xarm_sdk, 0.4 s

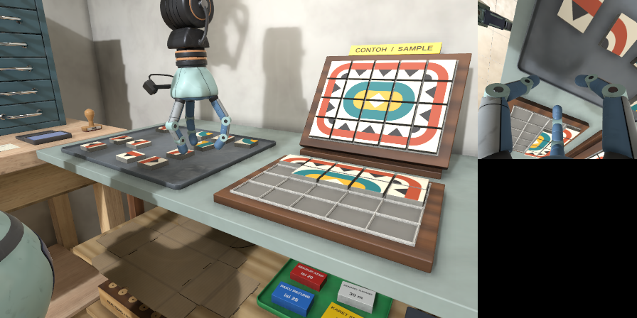R 372 -76 70, -1 -4 -100, 100 -6 -1, 65, tips 0 -40 146, 35 20 147, -35 21 147. Base. Camera -68 -480 229, 78 54 -31, 56 -83 -1
arm.set_servo_cartesian([372.2, -76.0, 69.6, -179.6, 2.3, 86.6])
arm.set_gripper_position(388)
arm.move_thumb(0.0, -40.4, 146.3)
arm.move_index(34.8, 20.2, 146.6)
arm.move_middle(-35.1, 20.5, 146.7)
base.move(0.0, 0.0, 0.0)

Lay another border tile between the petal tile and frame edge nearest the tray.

arm.set_servo_cartesian([353.2, 14.9, 54.4, -180.3, 0.6, 86.6])
arm.set_gripper_position(389)
arm.move_thumb(0.0, -39.7, 146.3)
arm.move_index(34.1, 20.0, 146.5)
arm.move_middle(-35.3, 20.8, 146.7)
base.move(-0.1, 0.0, 0.0)
